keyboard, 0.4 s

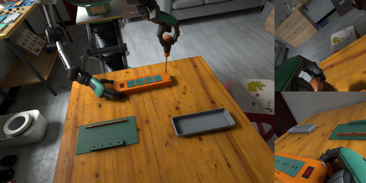R -159 533 476, 78 54 31, 37 0 -93, 68, tips 15 6 124, 23 90 125, 6 88 125, -10 43 56, -22 42 51. L 95 340 544, 4 100 5, -96 5 -29, 24, tips 14 -27 124, 23 -65 125, 6 -67 126, -10 -43 56, -21 -38 54. Base. Camera 1237, -8 77 64, 99 10 0

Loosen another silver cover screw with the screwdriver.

R> x15 L> r12 s2 e14 x15
